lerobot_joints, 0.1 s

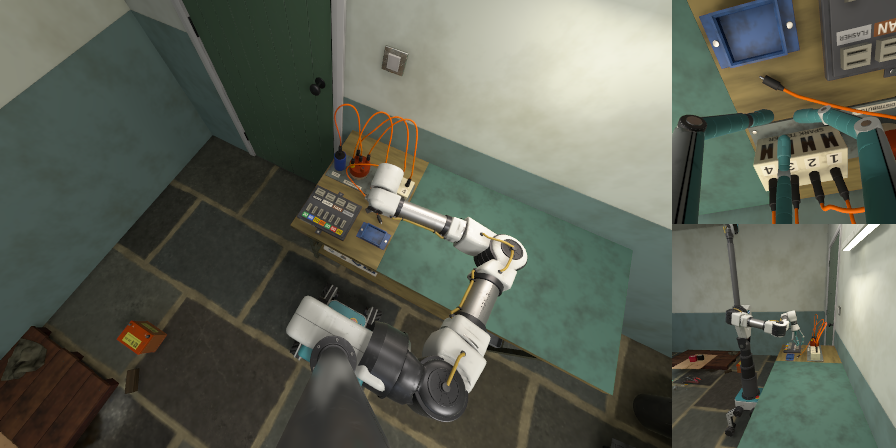R joints 80 17 -88 113 67 -95 48, 520 76 131, 21 -1 -98, 67 73 14, 26, tips 0 -20 199, 16 10 200, -17 10 200. Torso joints 390. Base. Camera 43 21 1069, 32 17 -93, 47 -88 0
{"j1.pos": 79.9, "j2.pos": 16.6, "j3.pos": -87.6, "j4.pos": 113.4, "j5.pos": 67.5, "j6.pos": -95.4, "j7.pos": 48.2, "grip.pos": 15, "thumb_x.pos": 0.0, "thumb_y.pos": -19.6, "thumb_z.pos": 199.0, "index_x.pos": 16.3, "index_y.pos": 9.6, "index_z.pos": 199.6, "middle_x.pos": -17.0, "middle_y.pos": 10.0, "middle_z.pos": 199.8, "t1.pos": 389.6, "forward.pos": 0.0, "left.pos": 0.0, "turn_left.pos": 0.0}

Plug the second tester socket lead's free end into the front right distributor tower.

{"j1.pos": 81.5, "j2.pos": 8.2, "j3.pos": -91.6, "j4.pos": 103.7, "j5.pos": 75.8, "j6.pos": -101.7, "j7.pos": 47.8, "grip.pos": 15, "thumb_x.pos": 0.0, "thumb_y.pos": -19.7, "thumb_z.pos": 198.9, "index_x.pos": 16.9, "index_y.pos": 10.0, "index_z.pos": 199.5, "middle_x.pos": -16.9, "middle_y.pos": 10.0, "middle_z.pos": 199.8, "t1.pos": 389.2, "forward.pos": 0.0, "left.pos": 0.1, "turn_left.pos": 0.0}
